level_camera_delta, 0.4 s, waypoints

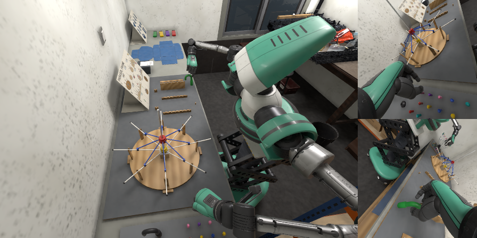R 87 712 1152, -16 99 -2, 13 0 -99, 15, tips 15 26 124, 16 68 125, 7 43 74, -10 40 66, -21 39 60. L 85 653 184, 0 100 0, 67 0 -74, 4, tips 15 -33 125, 15 -61 126, 7 -44 74, -10 -40 66, -21 -39 60. Base. Camera 826, -1 73 69, 100 2 0

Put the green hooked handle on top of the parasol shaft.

R497518499501500499501t500501500i500499500m500501500r499500500l500500499 L500500501500500500501t500500500i500500500m500500499r500500500l500500500 B500500500
